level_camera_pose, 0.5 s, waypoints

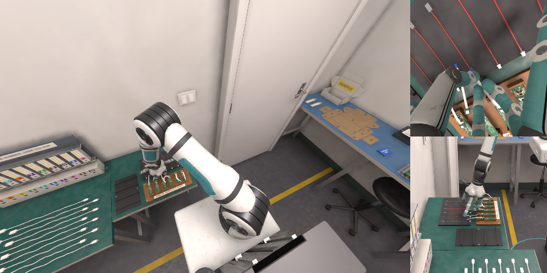R -302 896 428, -11 97 22, 43 24 -87, 9, tips 0 -12 145, 112 -36 130, 8 10 146, -8 11 146, -110 -36 131. Base. Camera 1731, 0 77 63, 100 0 0
R425724357489597522543524413009t500500500i500500500m500500500r500500500l500500500 B500500500

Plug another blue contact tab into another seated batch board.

R425722357489597521543524413000t500507501i501500499m494493503r505493501l497499498 B500499500
